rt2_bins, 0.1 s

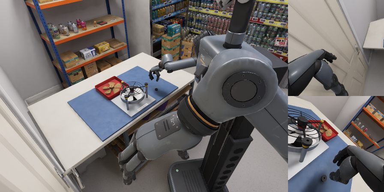R 271 -543 133, 1 1 -100, 72 -69 0, 30, tips 17 23 124, 26 70 125, 6 70 125, -13 41 67. L 428 417 616, 0 0 -100, -100 0 0, 96, tips 17 13 122, 29 -106 123, 6 -107 125, -18 -107 121. Base. Camera 459 601 946, -6 -76 -65, -99 12 -5

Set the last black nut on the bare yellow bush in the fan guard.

0 126 127 115 130 128 120 174 128 128 128 128 128 128 128 128 128 128 128 128 128 128 128 128 128 128 0 128 128 128 128 128 128 128 128 128 128 128 128 128 128 128
